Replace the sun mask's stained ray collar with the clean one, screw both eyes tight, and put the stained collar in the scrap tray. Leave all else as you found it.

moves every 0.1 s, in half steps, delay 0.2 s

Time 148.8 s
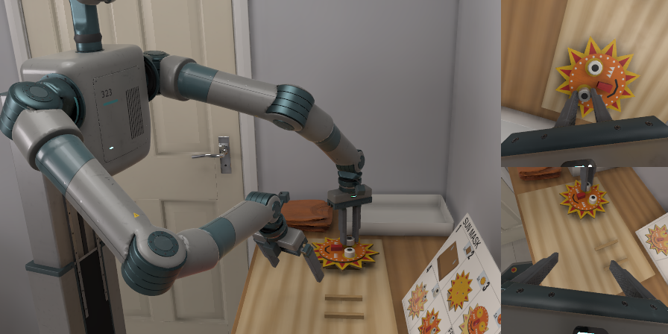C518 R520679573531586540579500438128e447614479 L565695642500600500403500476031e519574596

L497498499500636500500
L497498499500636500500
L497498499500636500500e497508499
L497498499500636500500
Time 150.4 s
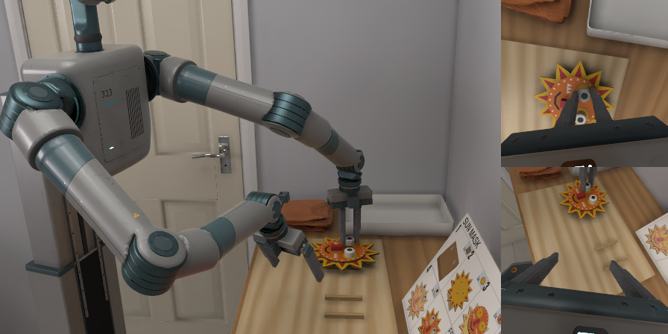C518 R520679573531586540579500438128e447614479 L566695642500600500600500504031e516578594

L497498499500546500500
hold
hold
hold
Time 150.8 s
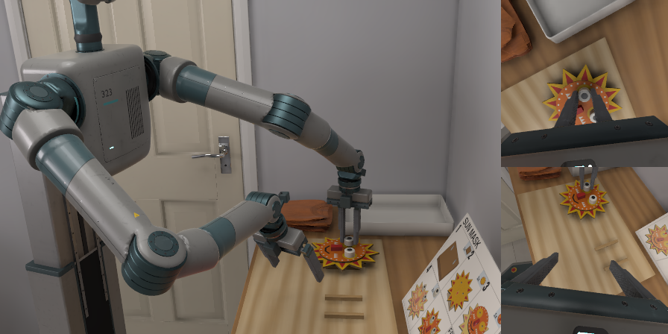C518 R520679573531586540579500439128e447614479 L565695642500600500589500455031e516578593

L497498499500454500510
L497498499500406500507
L496498501500372500500e508496510
L497498503500364500500
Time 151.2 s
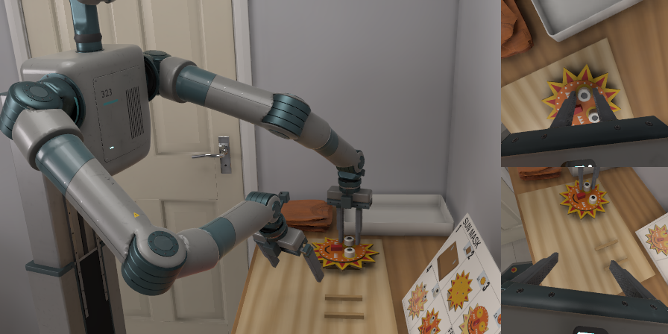C518 R520679573531586540579500438128e447614479 L565695642500600500595500467041e516578593

L497498503500364500500
L498498501500364500500e505496507
L497498499500364500500
L500496500500364500500e505492507
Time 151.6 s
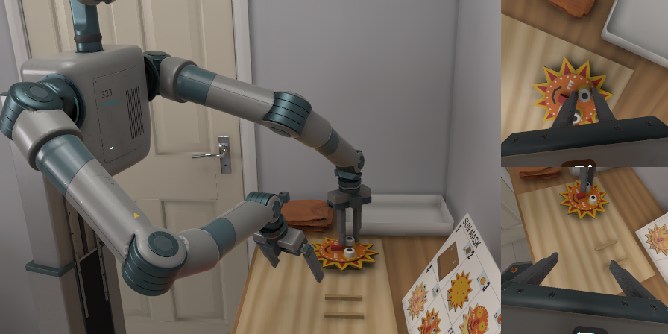C518 R520679573531586540579500438128e447614479 L565696642500600500588500547038e517577594

L497498499500364500500
L498498501500364500500e505496509
L496498501500364500500
L498496501500364500500
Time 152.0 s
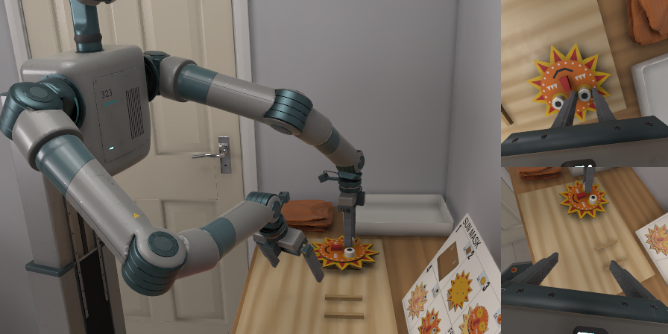C518 R520679573531586540579500438128e447614479 L566696642500600500525500597038e517576594

L498496501500364500500e505498507
L497498499500364500500
L498498501499362498500e505496507
L498498501499362498500
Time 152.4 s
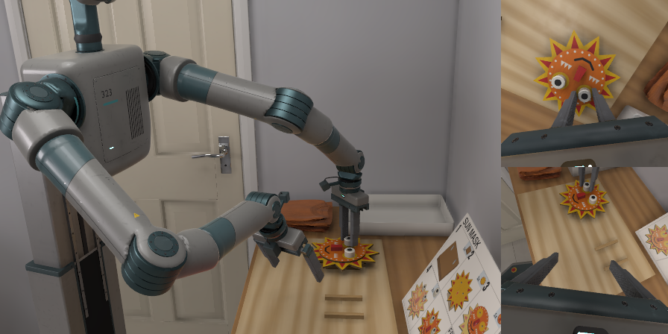C518 R520679573531586540579500439128e447614479 L565695642500600500445500584038e518575595

L498496501499364498500e505498507
L497498499500364500500
L497498499500364500500e505498509
L496498501500364500500
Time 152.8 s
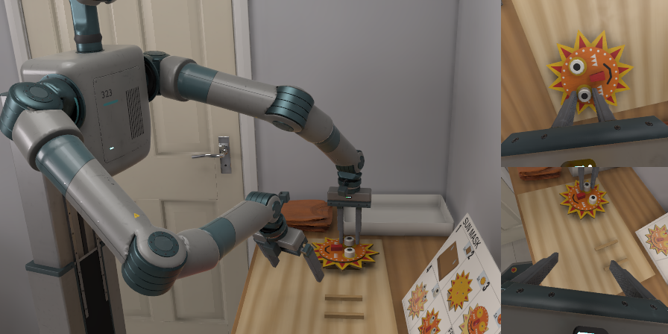C518 R520679573531586540579500439128e447614479 L565695642500600500401500515038e518574595

L498498501500364500500
L498498501500364500500e501502504
L497498499500364500500
L498496501499364498500
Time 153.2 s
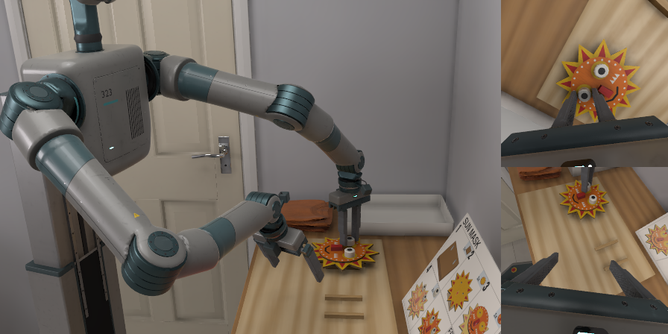C518 R520679573531586540579500438128e447614479 L565696642500600500422500437038e519573596

L496498500499364498500e501500502
L497498499500364500500
L498498501500364500500e502500506
L498498501500370500500
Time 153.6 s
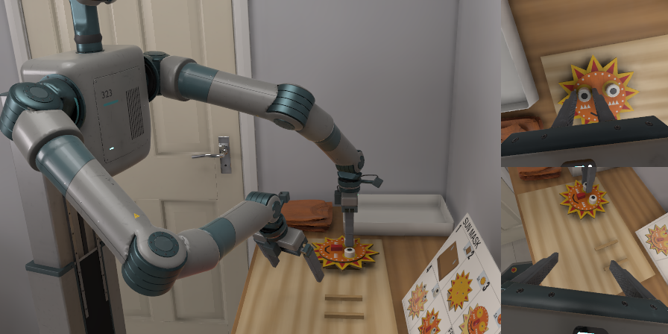C518 R520678573531586540579500439128e447615479 L565696642500600500494500400038e519573596

L498498501500410500500
L497498499500462500486
L497498499500532500500e501502502
L497498499500588500500
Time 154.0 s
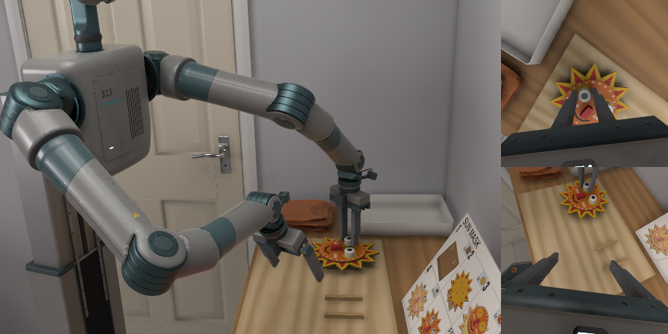C518 R520679573531586540579500439128e447614479 L565696642500600500559500419036e519573597

L497498499500622500500e501504504
L497498499500634500500
L497498499500636500500
L497498499500638500500e501504502
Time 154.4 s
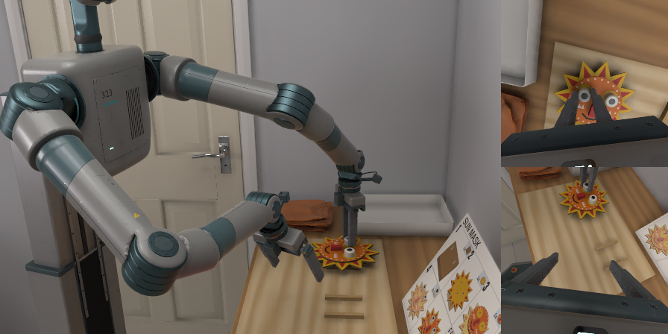C518 R520678573531586540579500439128e447614479 L565696642500600500512500401031e519573597

L497498499500638500500
L497498499500636500500
L498498501500636500500
L497498499500636500500e497508499
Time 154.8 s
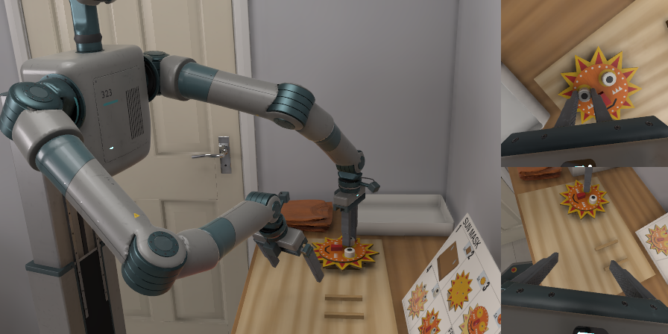C518 R520679573531586540579500439128e447614479 L565696642500600500435500424031e519573596

L497498499500638500500
L497498499500636500500
L498498501500636500500e501506504
L497498499500636500500
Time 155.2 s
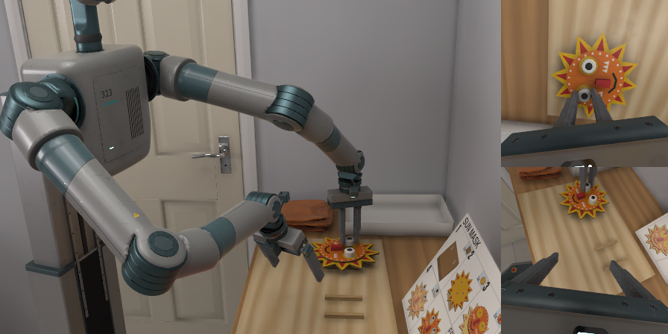C518 R520678573531586540579500439128e447614479 L565696642500600500400500498031e518574596

L497498499500638500500
L497498499500638500500e497510499
L497498499500636500500
L497498499500636500500
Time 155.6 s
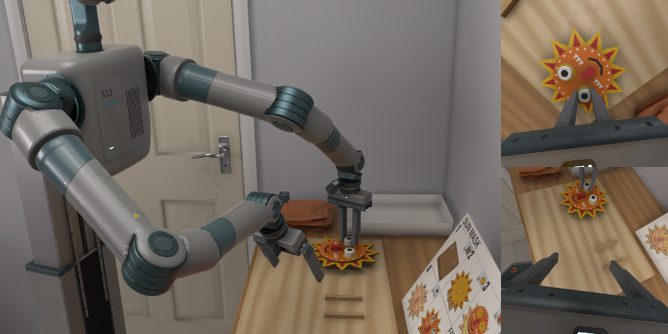C518 R520679573531586540579500439128e447614479 L565696642500600500431500573031e518574595

L497498499500636500500e497508499
L497498499500636500500
L497498499500636500500e501506504
L497498499500638500500
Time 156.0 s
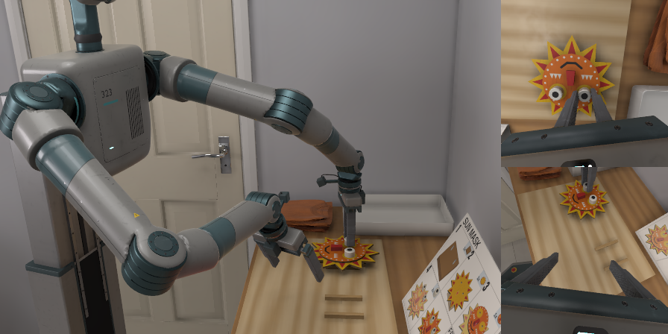C518 R520679573531586540579500439128e447614479 L565696642500600500507500600031e517576595

L497498499500638500500
L497498499500636500500e498512501
L497498499500636500500
L497498499500636500500e498508501
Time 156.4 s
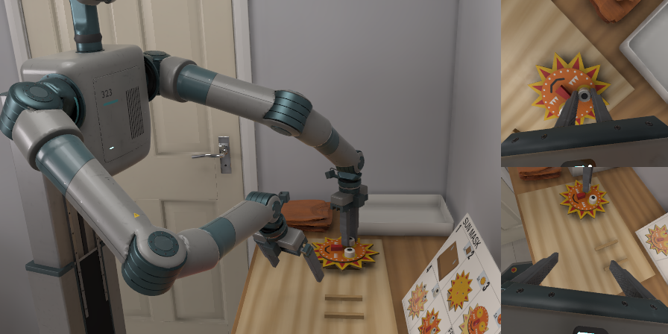C518 R520679573531586540579500439128e447614479 L565696642500600500579500561031e517577594

L497498499500638500500
L497498499500630500500
L497498499500590500500e498512501
L497498499500546500500
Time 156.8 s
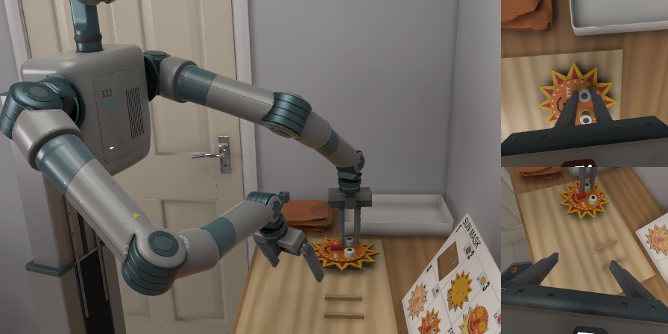C518 R520679573531586540579500438128e447614479 L566696642500600500599500483031e516578594

hold
hold
hold
L497496499500452500510
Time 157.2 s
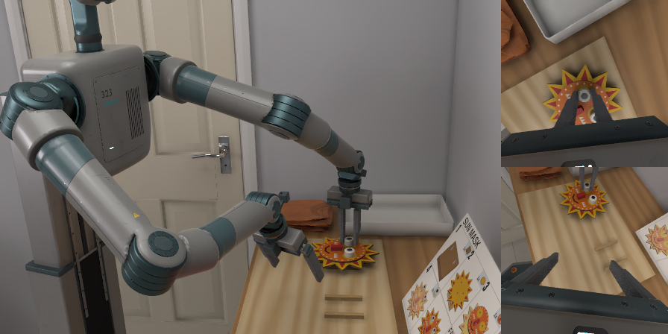C518 R520679573531586540579500439128e447614479 L566696642500600500589500454031e516579593

L497496499500406500507e504496505
L497498499500372500500
L497498503500364500500e509494512
L497498503500362500500
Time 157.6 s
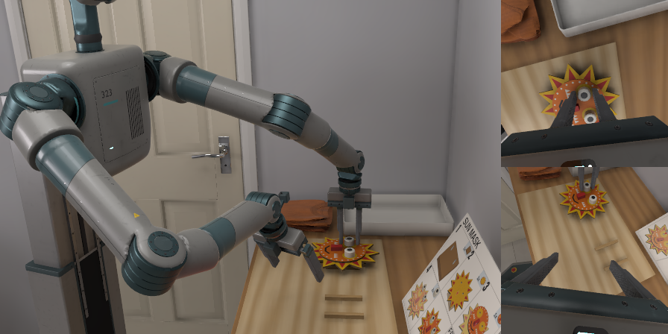C518 R520679573531586540579500438128e447614479 L566696642500600500599500486038e516578593

L499496503500362500500e505492507
L498498501500364500500
L497498499500364500500e505496507
L496498500500364500500
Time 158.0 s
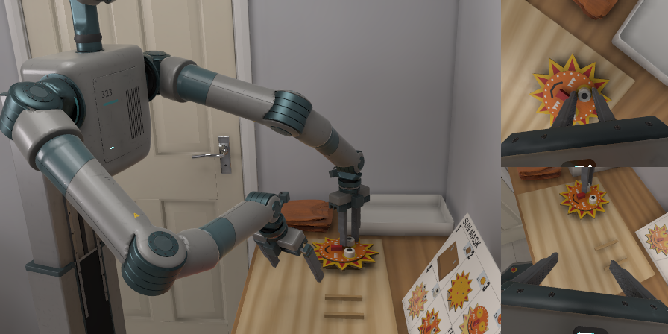C518 R520679573531586540579500438128e447614479 L566696642500600500577500564038e517577594

L497498499500364500500
L496498501500364500500e505498507
L498498501500364500500
L498496501500364500500
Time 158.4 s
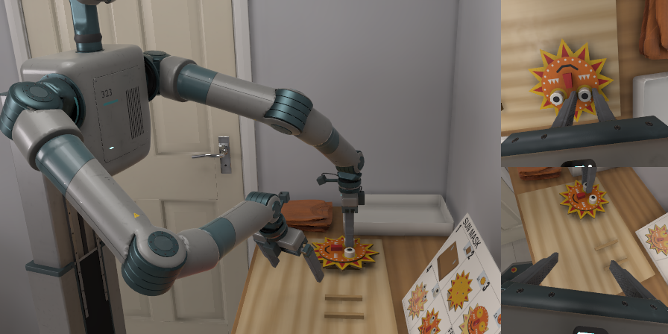C518 R520679573531586540579500438128e447614479 L565696642500600500504500600038e517576594

L498496501498364501500e506498510
L498498501500364500500
L498498501500362500500e505496509
L497498499500364500500
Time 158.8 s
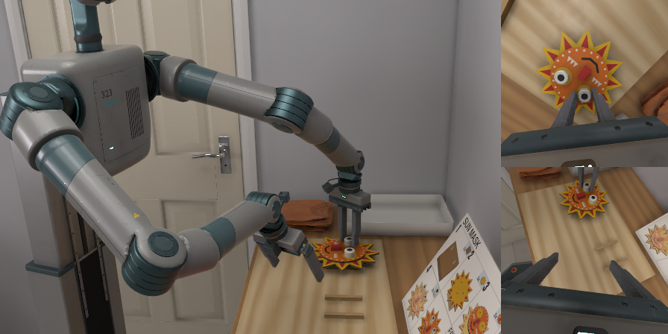C518 R520678573531586540579500438128e447614479 L565696642500600500429500570038e518575595

L497496499499364498500
L498496501499364498500e501500504
L496498501500364500500
L498498501500364500500e505498509
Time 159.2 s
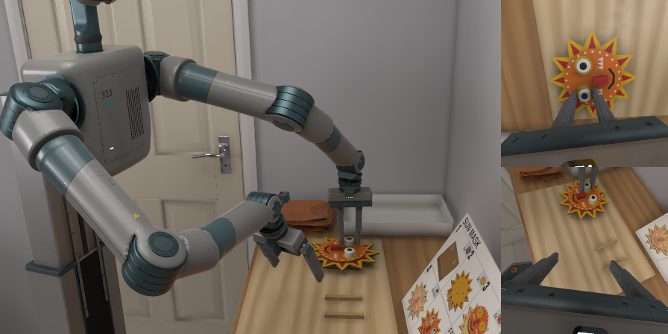C518 R520679573531586540579500439128e447615479 L565696642500600500400500494038e518574596

L498500501500364500500
L497498499500364500500
L497498499500362500500e501500504
L497498499500364500500
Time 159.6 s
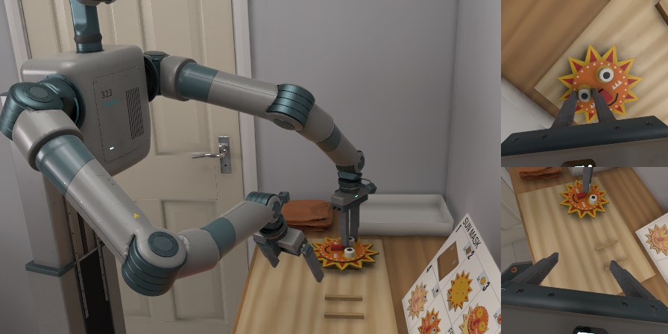C518 R520679573531586540579500439128e447615479 L566696642500600500437500422038e519573596

L498496501500364500500
L498498501500364500500e501502504
L498498501500370500500
L497498499502410499500
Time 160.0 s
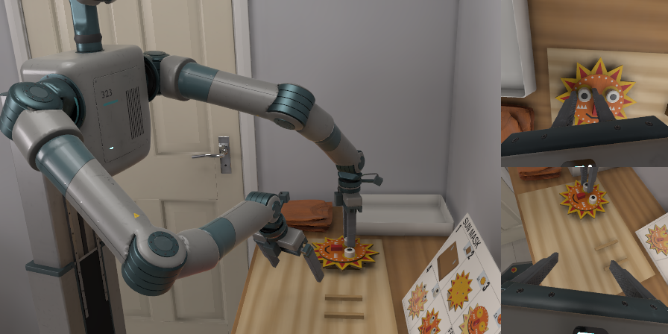C518 R520679573531586540579500439128e447614479 L565696642500600500515500401038e519573597

L497496499500462500486
L497496499500532500500e501502504
L498498501500588500500
L498498501500624500500
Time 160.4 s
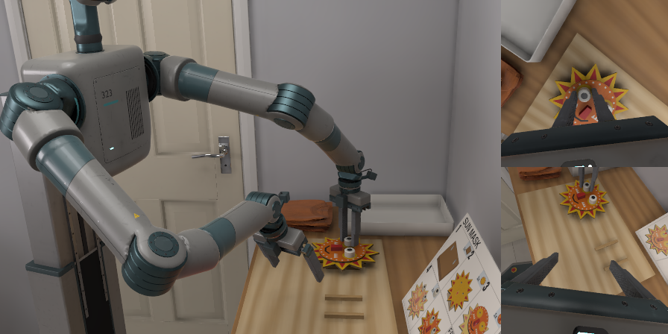C518 R520679573531586540579500439128e447615479 L565696642500600500559500419031e519573596

L498498501500636500500e497506499
L497498499499636498500
L497498499499636498500e501502502
L497498499500636500500
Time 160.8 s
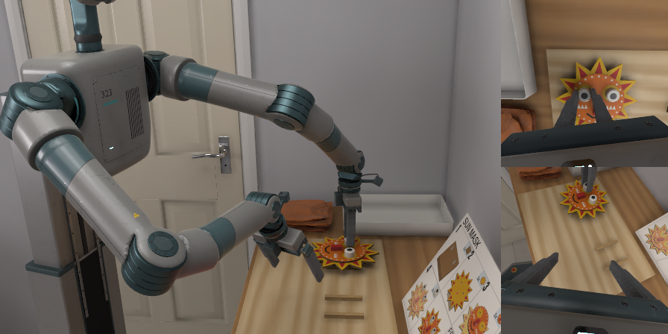C518 R520679573531586540579500439128e447614479 L565696642500600500491500400031e519573596

L497498499500636500500e501506504
L497498499500636500500
L497498499500636500500
L497498499500638500500e497508499
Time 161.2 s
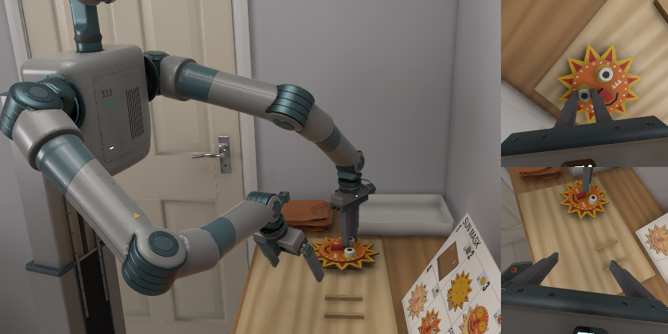C518 R520679573531586540579500439128e447614479 L565696642500600500421500439031e519574596

L497498499500638500500
L497498499500638500500e501504504
L496498500500636500500
L496498500500636500500
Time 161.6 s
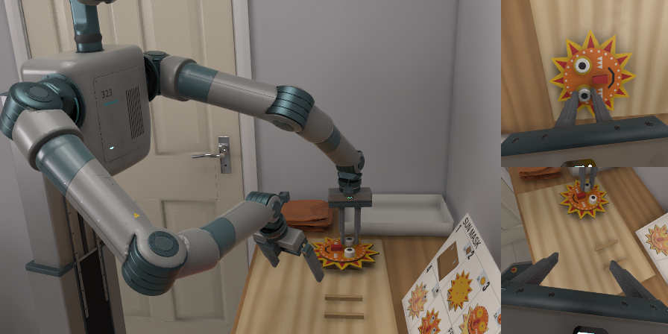C518 R520679573531586540579500439128e447614479 L566696642500600500402500518031e518574596

L496498500500636500500e497508499
L496498500500636500500
L496498500500636500500e501506504
L496498500500636500500
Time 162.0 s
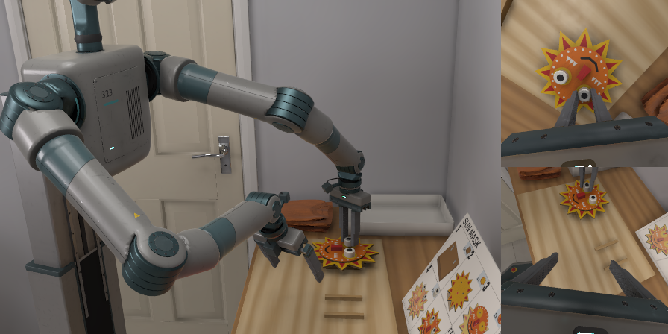C518 R520679573531586540579500438128e447614479 L566696642500600500448500585031e518575595

L496498500500636500500
L496498500500636500500e498512501
L496498500500638500500
L496498500500638500500e498508501
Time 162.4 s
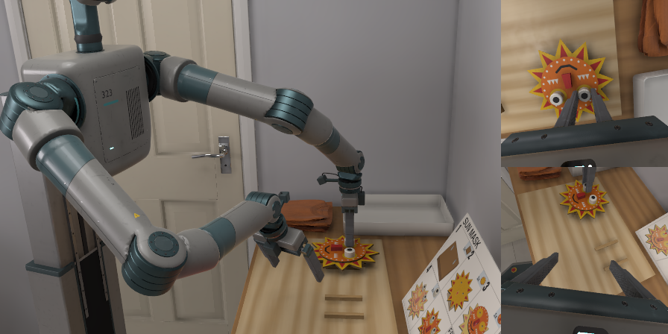C518 R520679573531586540579500438128e447614479 L566696642500600500527500596031e518576595

L496498500500636500500
L496498500500636500500e498512501
L496498500500636500500
L496498501500636500500e498508501
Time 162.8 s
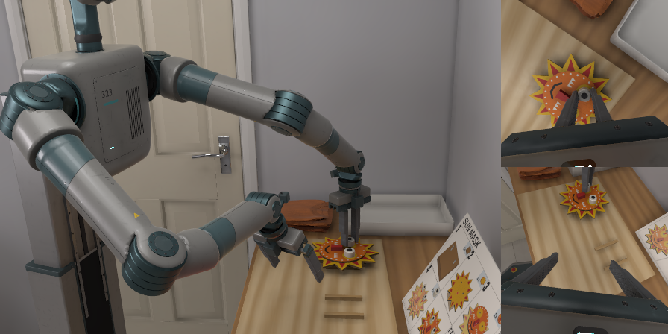C518 R520679573531586540579500438128e447614479 L566696642500600500590500544031e517577594

L496498501500630500500
L496498501500590500500
L496498501500546500500
hold
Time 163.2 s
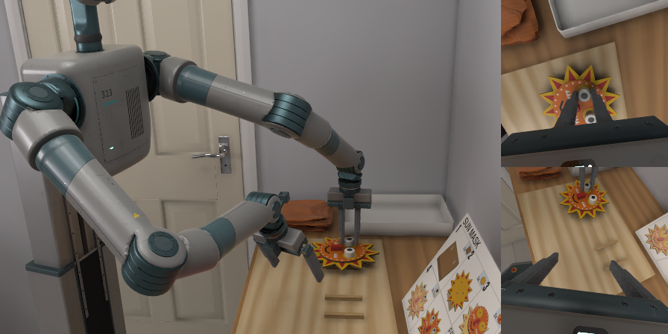C518 R520679573531586540579500438128e447614479 L566696642500600500594500466031e517578594

hold
hold
L498498501500454500510
L498498501500408500507e501498504
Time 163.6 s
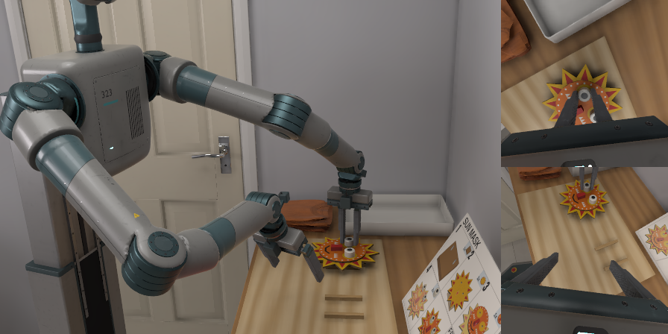C518 R520679573531586540579500438128e447614479 L565696642500600500589500455031e516579594

L498498501500374500500
L497496499500366500500e504492505
L497496499500364500500
L497496499500362500500e507492508
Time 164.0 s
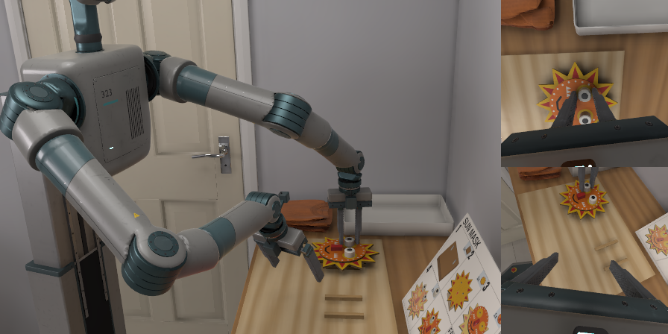C518 R520678573531586540579500439128e447614479 L565696642500600500600500507038e516578594

L498498501500364500500
L498498501500364500500
L498498501500364500500e505498509
L498498501500364500500
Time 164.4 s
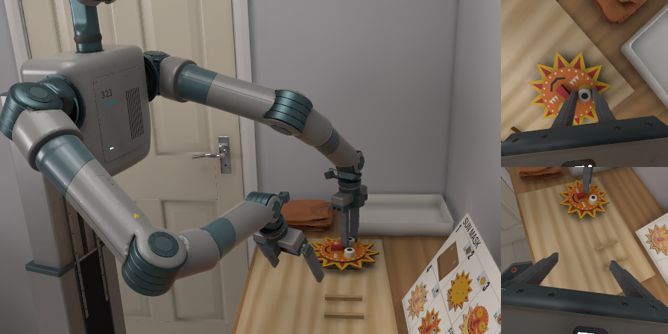C518 R520679573531586540579500439128e447615479 L565696642500600500562500579038e517576595

L498498501500364500500
L498498501500364500500e505498507
L497498499500362500500
L498496501500362500500
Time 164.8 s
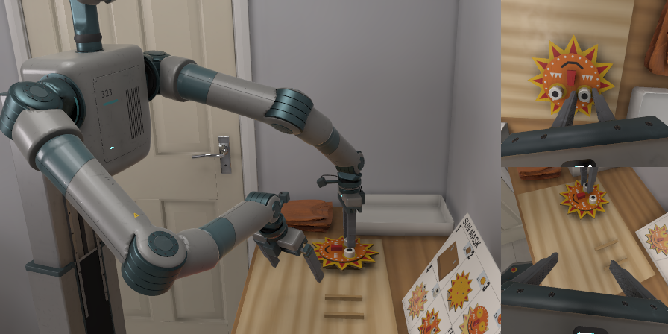C518 R520679573531586540579500438128e447614479 L565696642500600500484500599038e518576595

L497496499500364500500e501498504
L498498501500364500500
L497498499499364498500e505496507
L496498501499364498500
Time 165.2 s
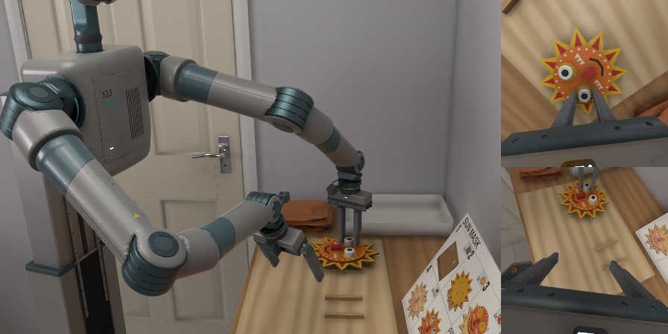C518 R520678573531586540579500438128e447614479 L565696642500600500416500554038e518575595

L498496501499364498500
L498498501500364500500e502502506
L497498499500364500500
L498498501500364500500
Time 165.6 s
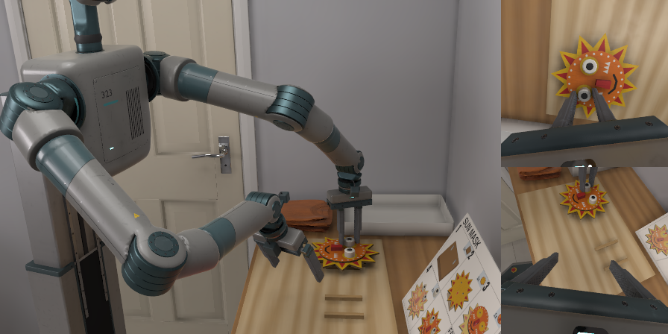C518 R520679573531586540579500439128e447615479 L565696642500600500404500474038e519574596

L497498499500364500500e501500504
L497498499500364500500
L498498501499362498500
L496498501499362498500e505502507
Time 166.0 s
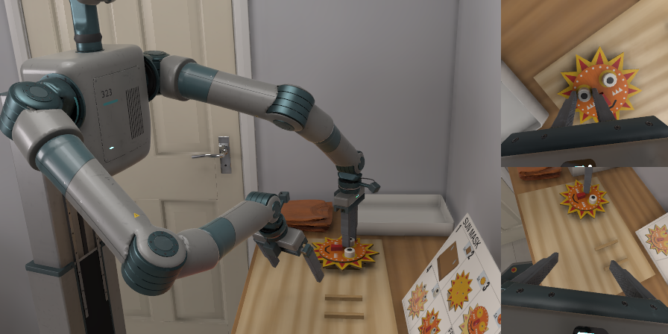C518 R520679573531586540579500439128e447614479 L565696642500600500454500411038e519574596

L496498501500364500500
L497496499500372500500
L497496499500410500500
L497498499500462500486
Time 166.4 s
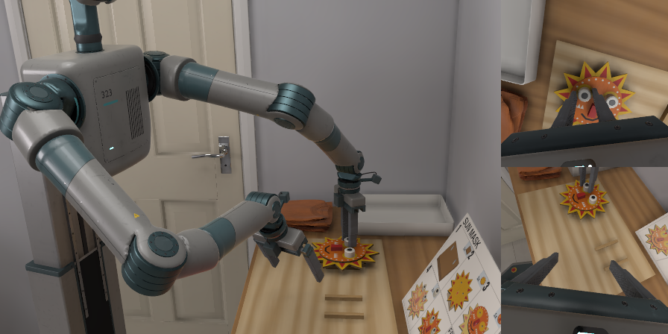C518 R520679573531586540579500439128e447614479 L565696642500600500535500407038e519573597

L498498501500532500500e502502506
L498498501500588500500
L498498501500624500500e501502504
L498498501500636500500
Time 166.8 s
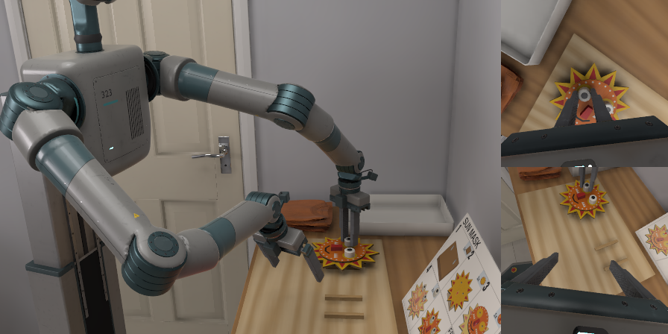C518 R520678573531586540579500438128e447614479 L565696642500600500549500413031e519573596

L498498501500636500500
L497498499500636500500e497506499
L497498499500636500500
L497498499500638500500e501504504
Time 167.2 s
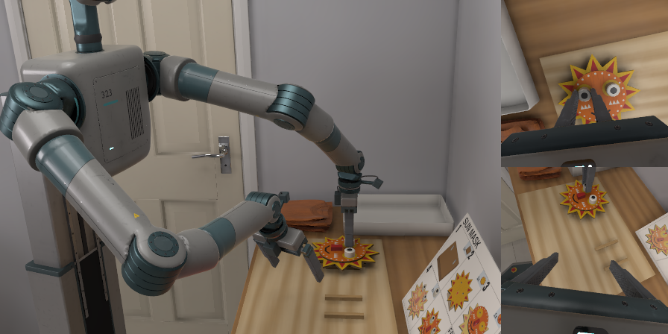C518 R520679573531586540579500439128e447614479 L565696642500600500471500404031e519573596

L497498499500636500500
L497498499500636500500
L497498499500636500500e497508499
L497498499500638500500
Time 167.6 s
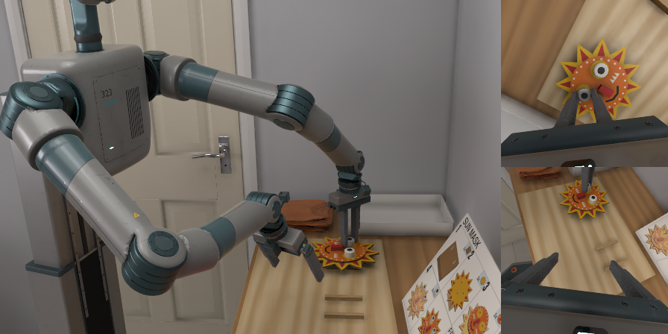C518 R520679573531586540579500439128e447614479 L565696642500600500410500457031e519574596

L497498499500638500500e501506504
L497498499500636500500
L496498500500636500500
L495498498500636500500e501508502
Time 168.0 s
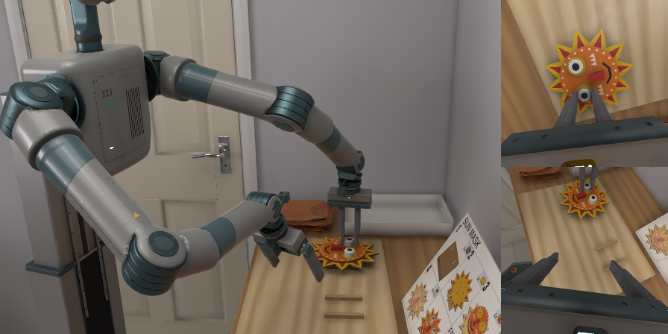C518 R520679573531586540579500439128e447614479 L566696642500600500408500538031e518574596

L495498498500636500500
L495498498500636500500
L496498500500636500500e498510501
L496498500500638500500
